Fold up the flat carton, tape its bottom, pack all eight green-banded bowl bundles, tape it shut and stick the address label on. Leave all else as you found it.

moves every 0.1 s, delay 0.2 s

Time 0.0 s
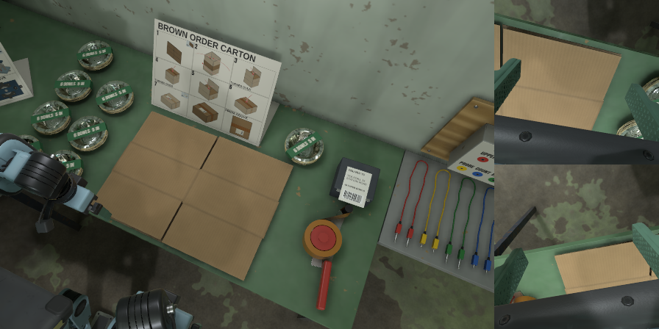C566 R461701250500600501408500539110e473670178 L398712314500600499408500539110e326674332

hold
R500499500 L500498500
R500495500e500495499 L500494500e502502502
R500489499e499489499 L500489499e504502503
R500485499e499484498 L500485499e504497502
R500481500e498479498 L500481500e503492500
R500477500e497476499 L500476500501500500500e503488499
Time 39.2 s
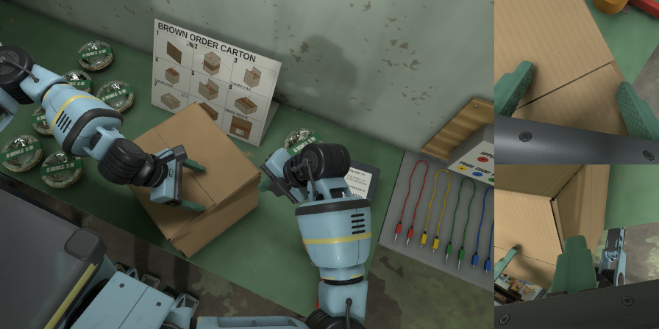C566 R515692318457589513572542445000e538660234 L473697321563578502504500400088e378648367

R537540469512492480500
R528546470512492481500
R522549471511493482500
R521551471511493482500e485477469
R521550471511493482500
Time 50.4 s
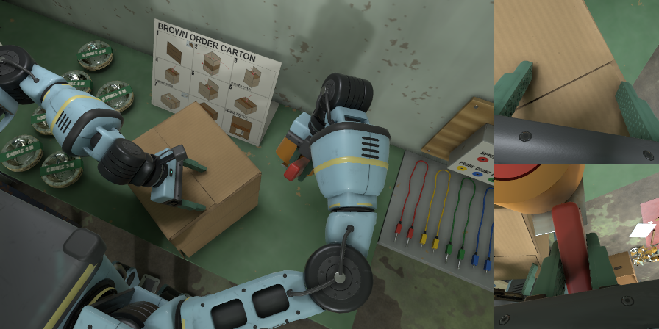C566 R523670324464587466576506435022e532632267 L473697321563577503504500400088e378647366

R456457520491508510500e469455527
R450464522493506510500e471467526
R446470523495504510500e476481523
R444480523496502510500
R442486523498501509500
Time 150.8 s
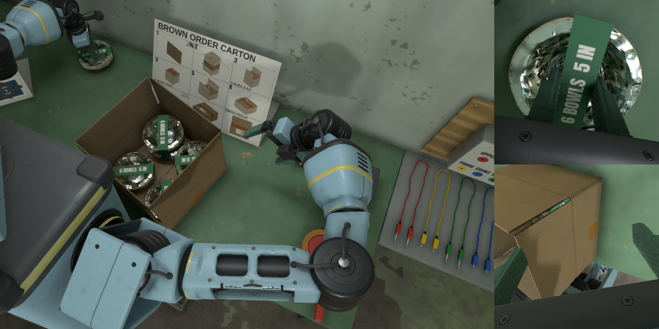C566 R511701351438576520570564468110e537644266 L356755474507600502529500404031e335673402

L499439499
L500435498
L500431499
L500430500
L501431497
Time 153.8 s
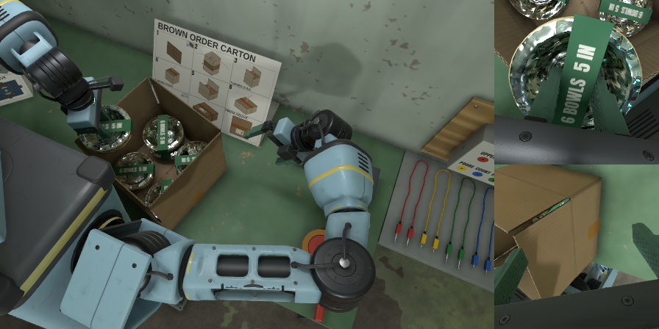C566 R510701351438576520570564468110e537643266 L414684355507600501510500401031e348621399

hold
L501501500
L501501500
hold
hold
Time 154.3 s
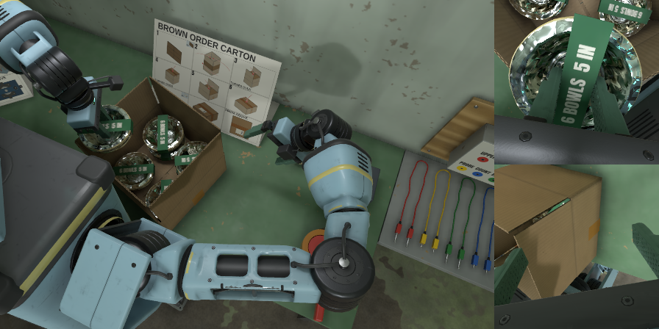C566 R511701351438576520570564468110e537643266 L414684355507600501510500401031e348621399

L500526500
L500553501
L500565501
L500563501e513534506
L500563500e512535505
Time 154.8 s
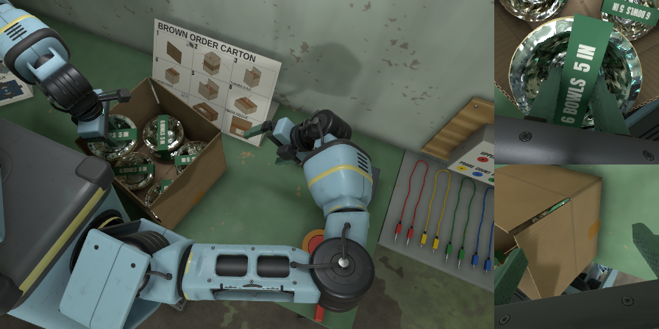C566 R511701351438576520570564468110e537643266 L414702355506600501510500401031e352632402

L500562499e511539503
L498558500e507538501
L496552501e503534500
L494539501e499526501
L493524501e496516501
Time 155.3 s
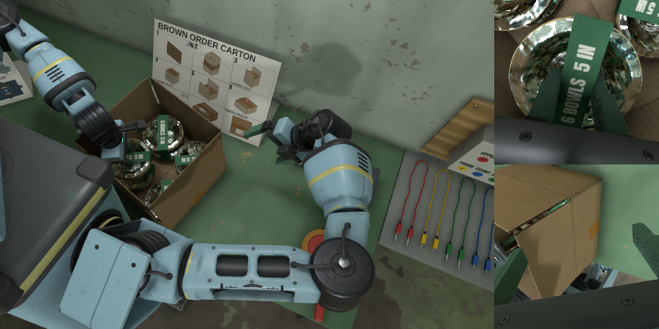C566 R511701351438576520570564468110e537643265 L413734355507600501510500401031e357651403

L495511501e496507501
hold
hold
hold
R508504507499504495460 L500501500500500500517
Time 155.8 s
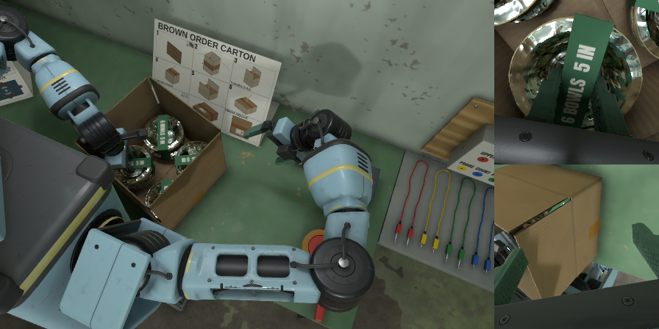C566 R511701351438576520570564468110e537643266 L411741356507600501510500401031e356656404

R517508514498508490460
R521509518497510489460
R521509518497510489466e500498511 L500495501
R521510517498509488500e500499512 L500474500
R521510516498509488500 L500451500
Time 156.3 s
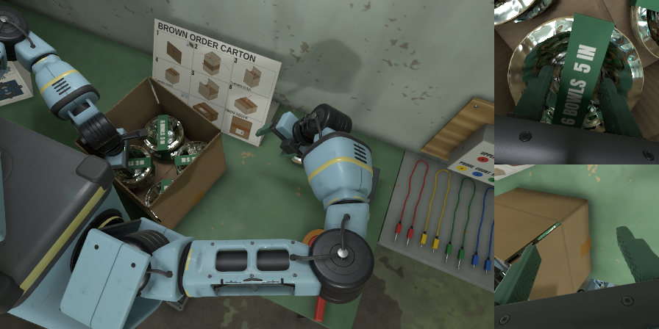C566 R519704358453585524573552457066e537642270 L411741356507600501510500401048e356655404

R520509517497510488500 L500440499
R521508517497510488500 L499438500e491458498
R521509517498509488500 L499438500e490457496
R521509516498509488500 L500440500
R521508516498510488500e498499517 L503441505500498501500
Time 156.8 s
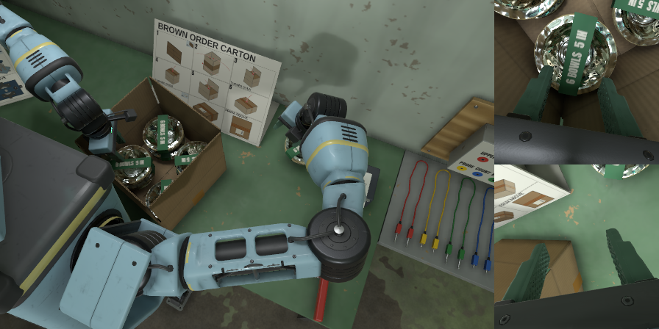C566 R530709367477594525574534442061e536640279 L411710356507600501510500401048e351635403

R521509515497510489500e497500519 L507447513499494503500
R521509516497509489500 L516467530499488504500
R521508517498509488500 L525488546499482505500
R521509516498510488500e496501522 L529503554498478504500
R521508515497510488500e495504522 L529505553498478501500
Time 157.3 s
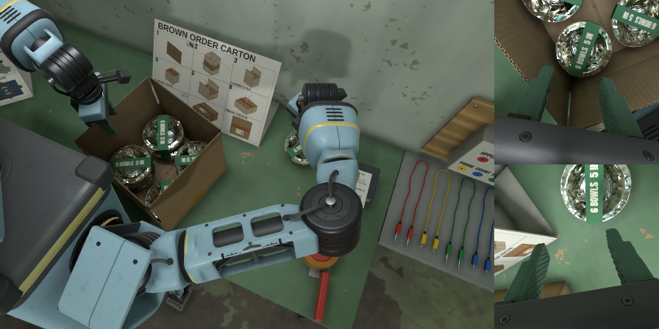C566 R541713375502597523568516428061e534639290 L418689368502600501527500404048e348624401

R520509514497509489500e494505524 L529499548491479496500
R518510514498508489500 L528489540482481489500
R512520509498506493500 L523480526473486482500
R505522505 L516471514469491478500
R501515501500501499500 L508479506479496485500
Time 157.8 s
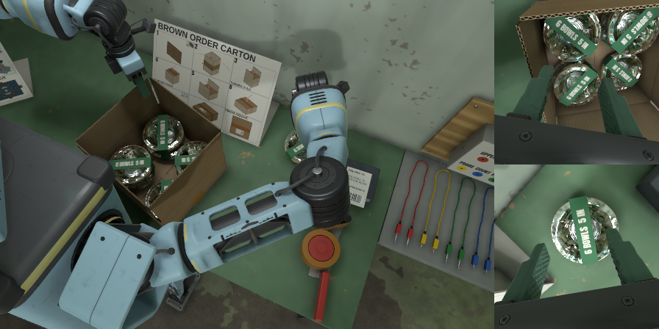C566 R551720383523596516557501418061e531641302 L432686390517596477556471422048e346634404

R500505499 L503492502
hold
L501500499
R500501500
hold
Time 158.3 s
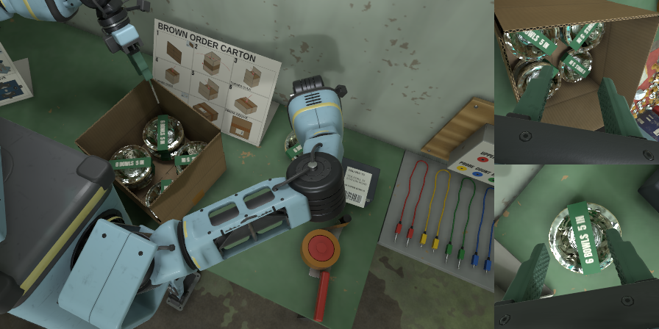C566 R551723383524596516556500417061e531643303 L434680392530587461553450432048e341640405

L499501500
hold
L499501500
L499500500
hold
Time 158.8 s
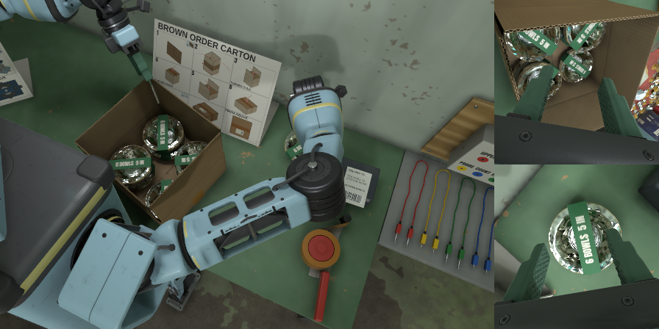C566 R551724383524596516556500417061e531643303 L434680392530587461553450431048e341640405

hold
R498519498494499508492
R496537497488499516500
R495545497487499519500
R495540498489499517500
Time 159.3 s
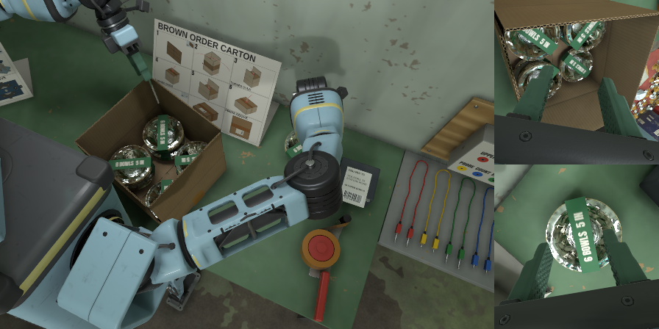C566 R551731382513599508557499418053e529649308 L433680392530587461553451431048e341640405

R495537497493500512500
R496533498497500506500
R499530499499500502500
R500527500
R501517500
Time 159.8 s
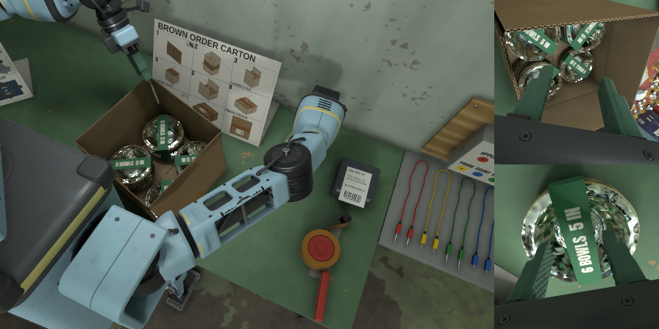C566 R549750381494600496558501418053e520666320 L434680392530587461553451431048e341640405

hold
hold
hold
R501485500500500498500
R502466501501500496500
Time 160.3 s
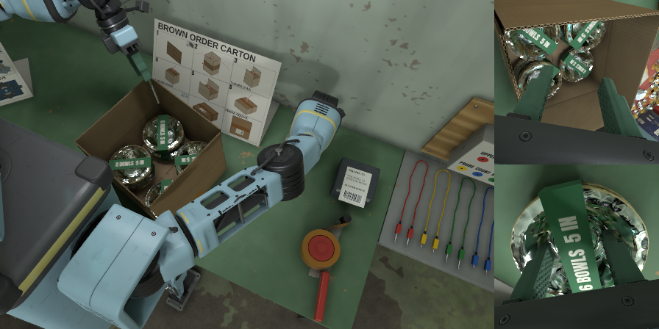C566 R549753381494600497558501418051e518669321 L433680392530587461553450431048e341640405

R506452504505500491500
R506454503508500487500
R507455504511500484500e516458471
R507454505513500482500e513462471
R505466504510500487500e509477478
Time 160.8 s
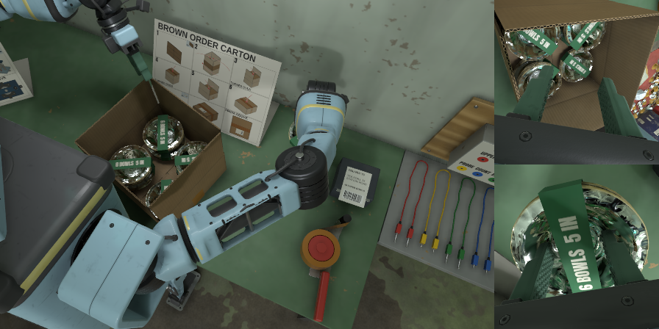C566 R551732383512599508558500418052e528650309 L433680392530587461553450431048e341640405

R502485502504500494500
hold
hold
hold
hold
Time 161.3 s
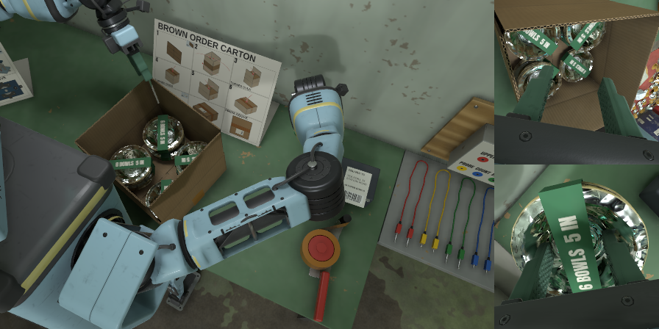C566 R552723384524596517558500418052e531644303 L434680392530587461553450431048e341640405

hold
R501501499
hold
hold
hold
R497519498495500507500
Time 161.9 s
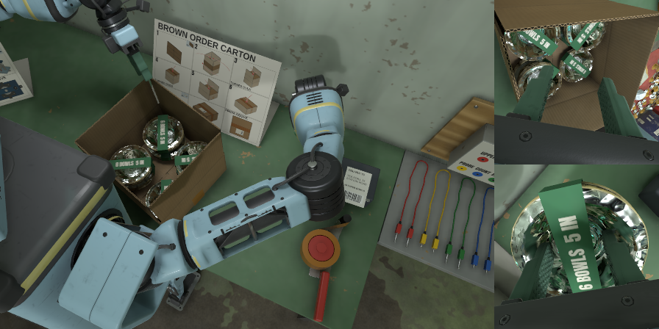C566 R553724384524596517558500418052e531644303 L434680392530587461553450431048e341640405

R493538496490500515500
R492547495488500518500
R493543496489500517500
R493537496491500512500
R495530498495500507500
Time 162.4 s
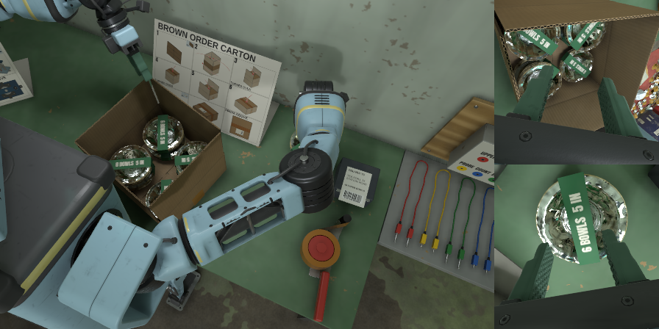C566 R550739382504600503558500418053e525657314 L434680392530587461553451431048e341640405

R498525499498500503500
R500521499
R500516499500500500500
hold
hold
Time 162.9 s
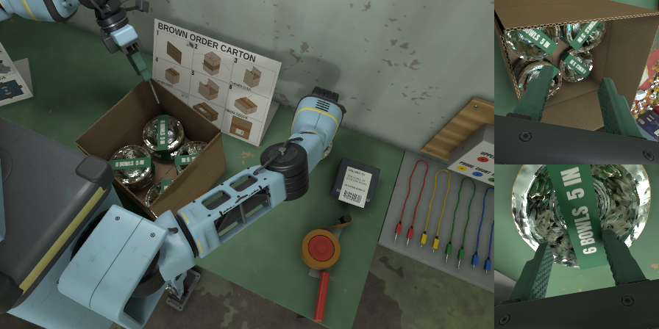C566 R549751381495600496558500418053e519667321 L433680391530587461553450431048e341640405

hold
R501498499500500500494
R503488500
R514482505503499497500
R523482509506497493500
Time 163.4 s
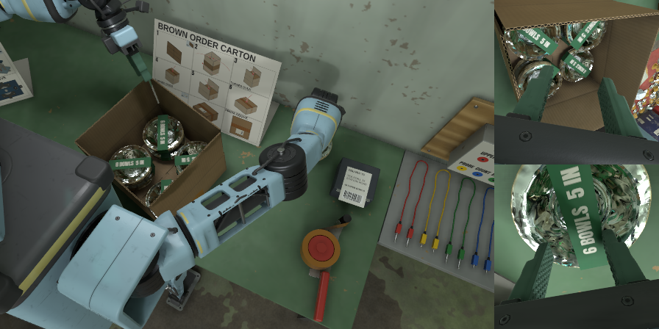C566 R549750381495600496558499418047e521665319 L433681392530587461553450432048e341640405

R518491505
R507498502
hold
hold
hold
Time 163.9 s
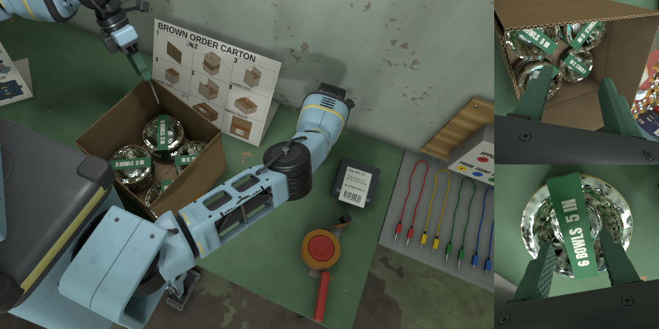C566 R556745383501600501560500420047e521664319 L434680392530587461553451431048e341640405

hold
R499509500
R499517500
R499521500
R500518500
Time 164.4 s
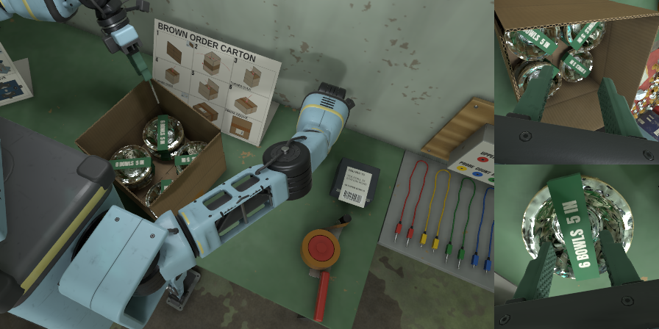C566 R555747383501600501560500420047e520666320 L434680392530587461553451431048e341640405

R500511499
R499504500
hold
hold
R501501500500501499480
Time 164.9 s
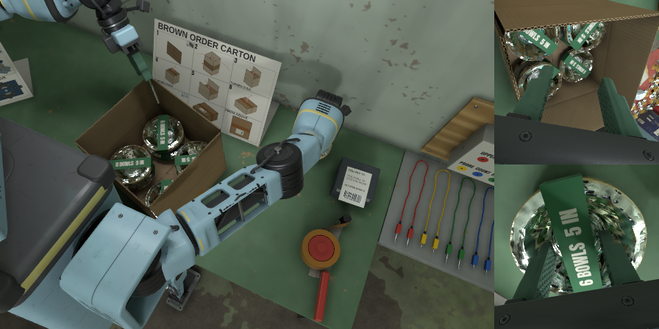C566 R555753384501600501560500420047e518670322 L434680392530587461553451431048e341640405

hold
R500500499500500500500
hold
R500500500
hold
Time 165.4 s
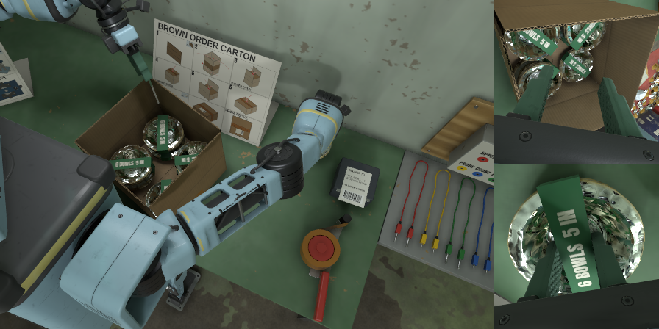C566 R555753383501600501559500419031e518669322 L434680392530587461553450431048e341640405

R500495500
R501472500
R501446501
R500432500
R499433499e511459487
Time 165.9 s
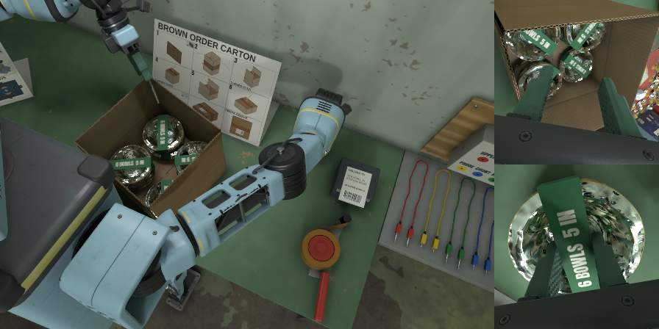C566 R556745384502600501559500419031e522661318 L434680392530587461553450432048e341640405

R500434500e506462490
R500433501500499500500e503465492
R497434499
R492435496500498500500
R477444490499494500500
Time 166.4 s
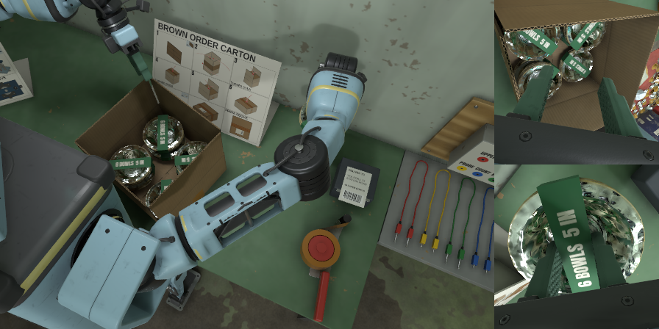C566 R555709384502600502560500420031e526641311 L434680392530587461553450432048e341640405

R461455484499490500500
R449470479499487500500
R442482476500485501500
R439490474500484501500e506490474
R439492474500484501500e503490479
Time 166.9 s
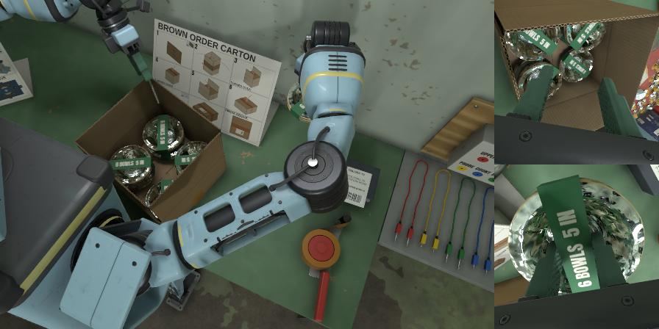C566 R537685376502600501572500430031e530629297 L434680392530587461553450432048e341640405

R437494474499484501500
R437495475499484501500
R438498475499484501500
R438498475500485501500
R437498474500484501500e494487506
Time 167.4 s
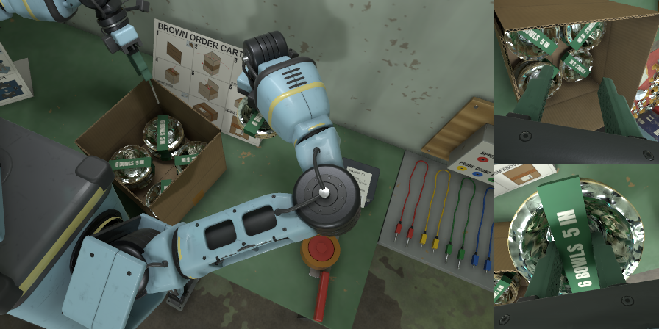C566 R504681362501600502589499454031e531625290 L433680392530587461553450432048e341640405

R437499474499484501500
R437500475499484501500
R437502475500484501500
R437504475500484501500
R437506474499484501500e476482536
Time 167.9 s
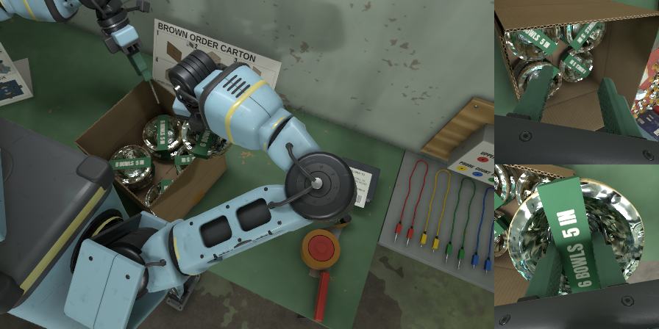C566 R471680349501600502598499482031e526618298 L434680392530587461553451431048e341640405

R437507475499484502500e468480540
R441507476499486502500
R463506484499491501500
R486502494 L500498500500500499500
hold
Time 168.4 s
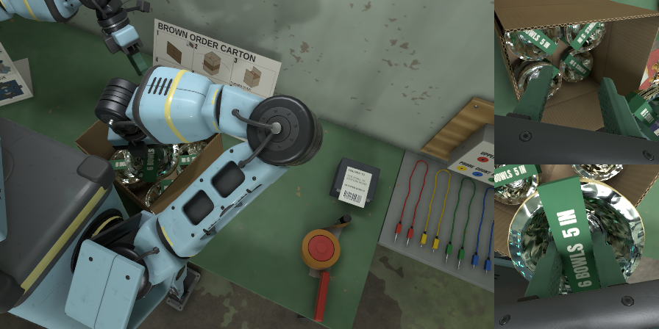C566 R439684336501600502600499509031e510609316 L433681392530587461553450432048e341640405

hold
R499500501
hold
R499513500
R500538499
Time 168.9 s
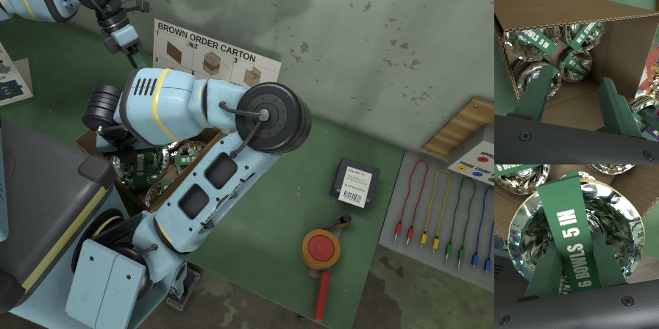C566 R438684335500600502599500510031e510609316 L434680392531587461553450432048e341640405

R500556499500500501500 L501501500
R499561499
R499561499e492535527
R499561499e491538526
R499559500e492542523
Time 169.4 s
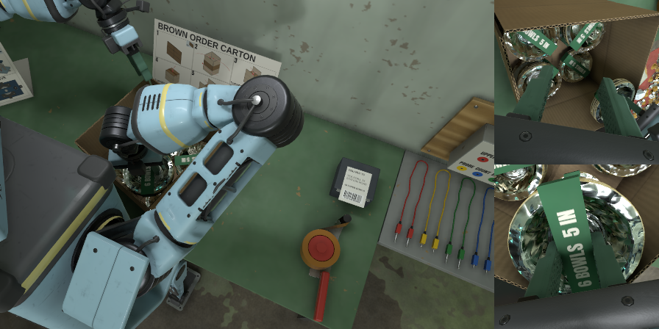C566 R438708335500600501599500510031e507624329 L434681392531587461553450432048e341640405

R499558500e493546519
R499547501501500501500e494538512
R499533500
R500519499
R500507500
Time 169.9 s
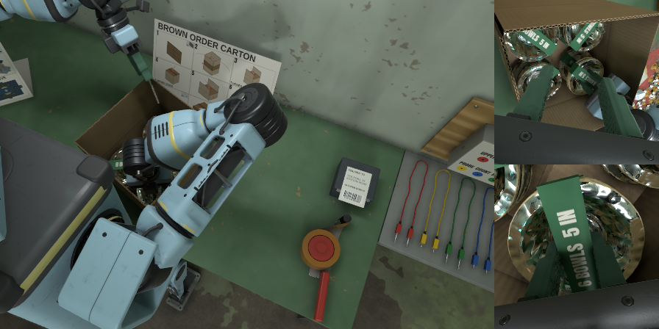C566 R438737335500600501599500510031e504644338 L434680392531587461553450432048e341640405

hold
hold
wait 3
R500500501
hold
hold
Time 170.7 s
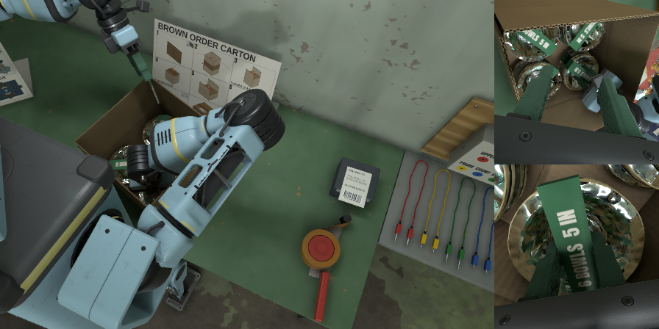C566 R438741335499600502599500510031e504646338 L434680392531587461553450432048e341640405

hold
R500500500500500500517
hold
hold
hold
hold
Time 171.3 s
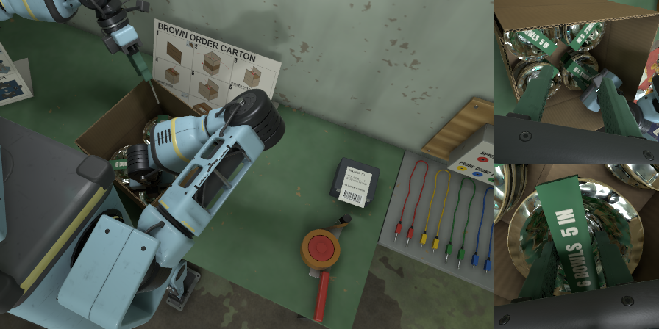C566 R438741335499600502599500510048e504646338 L434680392531587461553450432048e341640405

hold
R500485500
R500459500e503465492
R501440500500500499500e505448485
R501435500e507447479
R501435500e508452474
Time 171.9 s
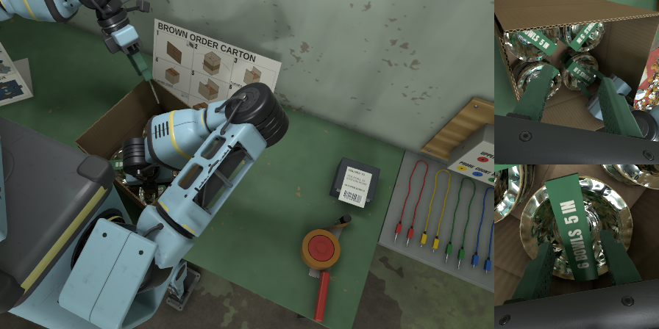C566 R438725335500600502599500510048e505633335 L434680392531587461553450432048e341640405

R502436500e508457470
R509439502499501500500
R520447504499504500500
R536464507499507500500
R553484510499510499500
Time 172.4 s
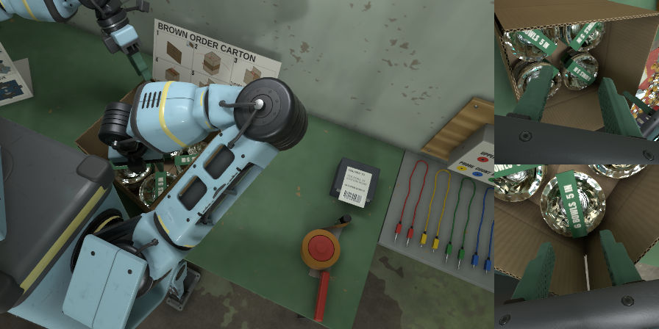C566 R442692336499600502600501508048e513613317 L433680392531587460553450432048e341640405

R563498512498512499500
R565502513499513500500e530523451
R565503513499513500500e523520454
R565504513499513499500e517520461
R565506513500512500500e513520465
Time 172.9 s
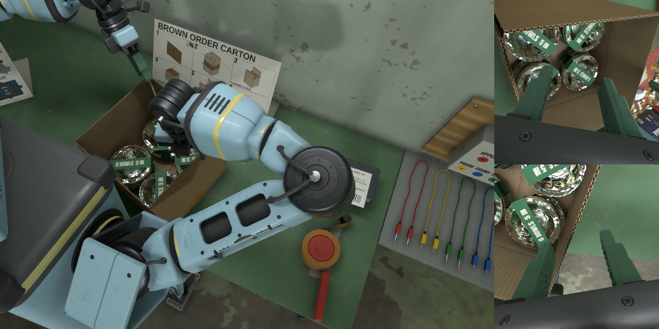C566 R473689342499600500599501487048e530622291 L434681392531587461553450432048e341640405

R564508513501512501500
R558513512502512510500
R546519512506510526500
R533522511510507539500
R522521509513505544500
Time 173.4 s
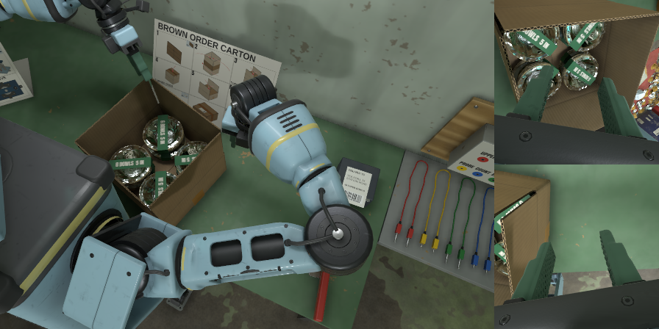C566 R504695349480598505592520467048e536636272 L433681392531587461553450432048e341640405

R513514508512504535500
R506506505507502517500
hold
R499500500
hold
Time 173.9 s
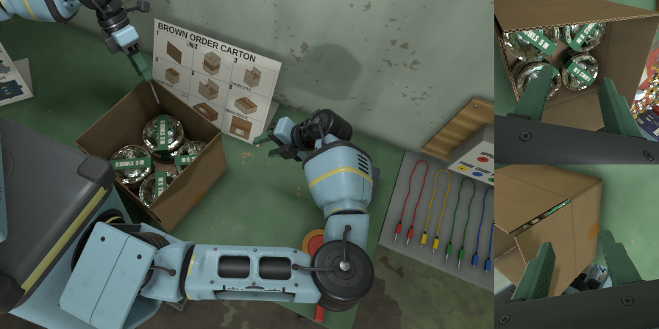C566 R511701352438576520570565470048e537646265 L434680392531587461553450432048e341640405

hold
hold
R499501499 L501500500
hold
hold
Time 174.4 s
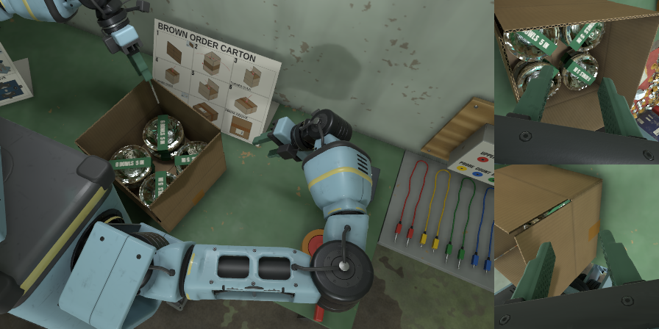C566 R511701352438576520570565469048e537647265 L434680392531587461553450432048e341640405

hold
B496500505
B484499518
B468498536
R498498496 B454497552
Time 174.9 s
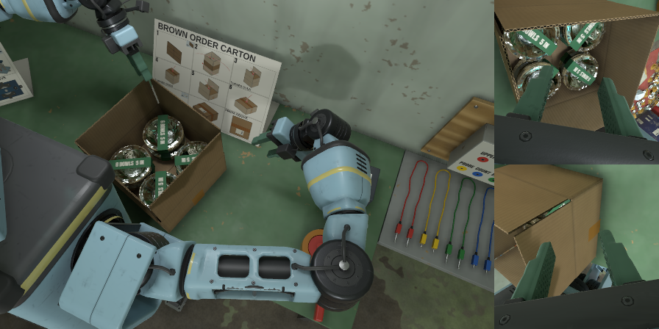C566 R509702353438576518570565471048e537647266 L432681391531586461555450433048e338640401

B448496559
B450496556
B460497546
B474498530
hold
